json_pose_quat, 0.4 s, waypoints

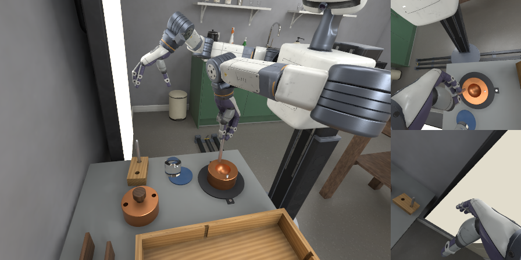R 636 -103 272, 0 0 -100, 100 0 0, 96, tips 15 -12 123, 21 106 124, 4 106 125, -13 107 122, -28 104 102. L 420 124 171, 30 30 -90, 77 48 42, 6, tips 16 -38 124, 23 -56 124, 5 -61 125, -10 -43 56, -22 -42 51. Camera 656 618 529, -22 -81 -54, -97 22 7
{"right": {"position": [0.636, -0.103, 0.272], "rotation": [0.000, -0.707, -0.707, 0.001], "gripper": 0.096, "thumb": [0.015, -0.012, 0.123], "index": [0.021, 0.106, 0.124], "middle": [0.004, 0.106, 0.125], "ring": [-0.013, 0.107, 0.122], "little": [-0.028, 0.104, 0.102]}, "left": {"position": [0.420, 0.124, 0.171], "rotation": [0.063, 0.468, 0.857, 0.209], "gripper": 0.006, "thumb": [0.016, -0.038, 0.124], "index": [0.023, -0.056, 0.124], "middle": [0.005, -0.061, 0.125], "ring": [-0.010, -0.043, 0.056], "little": [-0.022, -0.042, 0.051]}}

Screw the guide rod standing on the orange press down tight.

{"right": {"position": [0.636, -0.104, 0.272], "rotation": [0.000, -0.707, -0.707, 0.000]}, "left": {"position": [0.419, 0.122, 0.171], "rotation": [0.149, 0.798, 0.561, 0.164], "gripper": 0.000, "thumb": [0.014, -0.054, 0.118], "index": [0.022, -0.049, 0.122], "middle": [0.005, -0.054, 0.121], "little": [-0.021, -0.042, 0.051]}}
